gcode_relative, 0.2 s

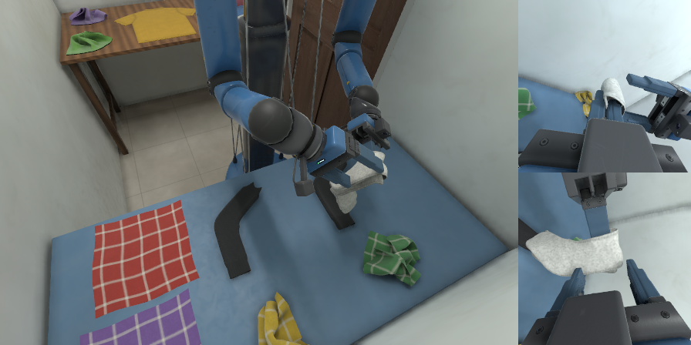R 514 -61 1040, 40 75 -53, 32 43 85, 68. L 507 -15 1022, 86 -51 -6, -37 -70 61, 6. Base. Camera 718 -380 1444, -55 25 -79, 39 92 2

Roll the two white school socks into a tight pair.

T1 G91 G1 X6.7 Y11.8 Z-9.5
T2 G91 G1 X0.0 Y0.0 Z0.0 A0.0 B0.0 C0.0 S0.4
